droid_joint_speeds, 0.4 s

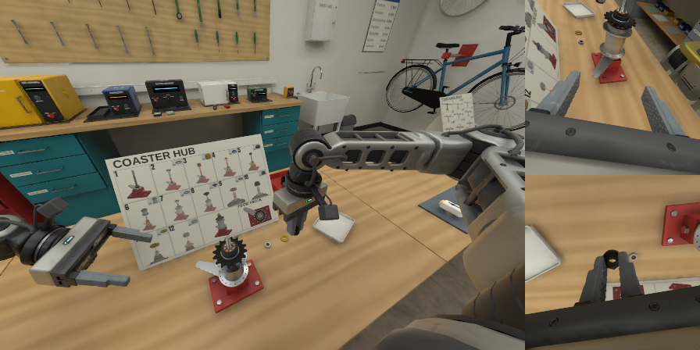R joints 89 67 -88 130 -90 91 -123, 335 -240 131, 1 0 -100, -11 99 0, 16. L joints 65 47 -74 85 -38 77 -90, 414 98 141, -37 -85 -37, -92 40 0, 79. Torso joints 433. Base. Camera 119 -40 475, 74 -38 -56, -45 -89 0

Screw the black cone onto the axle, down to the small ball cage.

[0.32, -0.53, 0.33, -0.14, 0.51, 0.36, -0.43, 0.92, 0.00, 0.00, 0.00, 0.00, 0.00, 0.00, 0.00, 0.28, 0.000, 0.000, 0.000, 0.000]
